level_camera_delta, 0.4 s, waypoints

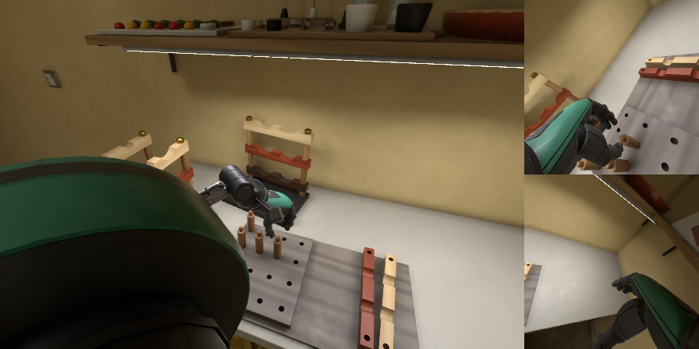R 429 194 93, 0 100 0, 82 0 57, 96, tips 15 -12 123, 21 106 124, 4 106 125, -13 107 122, -28 104 102. L 38 482 473, 2 100 3, -78 3 -63, 32, tips 15 -23 124, 23 -70 126, 6 -70 125, -10 -40 66, -22 -39 59. Base. Head 56 33. Camera 617, -1 55 84, 100 1 0

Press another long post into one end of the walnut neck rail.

R500500500 L497514498499500499491t500496500i500505500m500505500r500500499l500500500 B500500500
